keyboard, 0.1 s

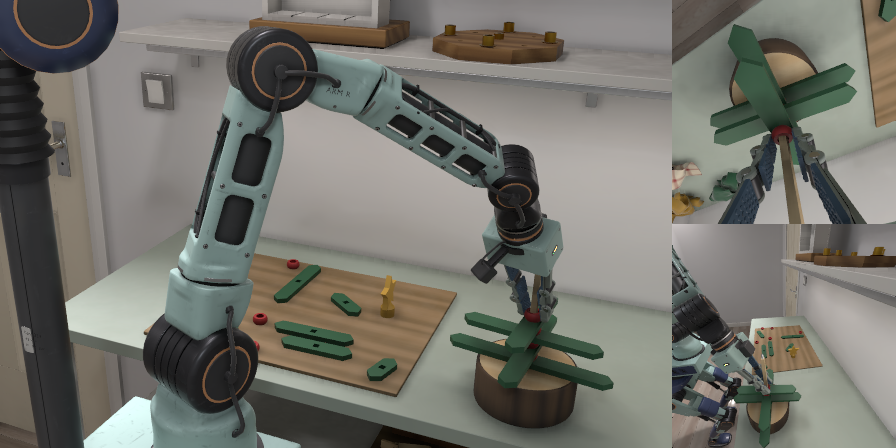R 319 568 1068, 30 87 39, -79 0 61, 25. Base. Camera 746, 1 38 93, 100 -2 0

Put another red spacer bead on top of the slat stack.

> z19
